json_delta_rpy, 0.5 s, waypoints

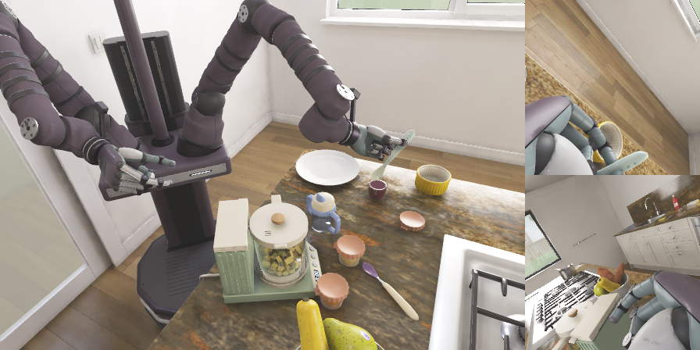R 531 39 224, 14 90 -41, 99 -11 9, 47, tips 15 -2 140, 15 85 141, 7 35 80, -9 32 70, -22 32 63. L 569 627 174, 60 78 -18, 72 -42 56, 0, tips 18 -32 121, 17 -49 123, 7 -37 65, -10 -37 57, -23 -35 52. Camera 1159 102 627, -79 19 -59, 28 96 -7

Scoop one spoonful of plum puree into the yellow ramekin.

{"right": {"position": {"x": -0.1, "y": -0.1, "z": 0.1}, "thumb": {"thumb_x": 0.0, "thumb_y": 0.1, "thumb_z": 0.0}, "index": {"index_x": 0.1, "index_y": 0.3, "index_z": 0.1}, "middle": {"middle_x": 0.0, "middle_y": 0.0, "middle_z": 0.1}, "ring": {"ring_x": 0.0, "ring_y": 0.4, "ring_z": 0.4}, "little": {"little_x": 0.1, "little_y": 0.3, "little_z": -0.1}}, "left": {"position": {"x": -71.8, "y": 28.2, "z": -0.1}, "rotation": {"roll": 5.9, "pitch": -18.5, "yaw": 8.6}, "thumb": {"thumb_x": 1.9, "thumb_y": -12.6, "thumb_z": -5.2}, "index": {"index_x": 1.9, "index_y": 11.2, "index_z": -7.0}, "middle": {"middle_x": 0.0, "middle_y": 0.0, "middle_z": -0.1}, "ring": {"ring_x": 0.0, "ring_y": 0.4, "ring_z": 0.4}, "little": {"little_x": 0.0, "little_y": 0.0, "little_z": -0.1}}}
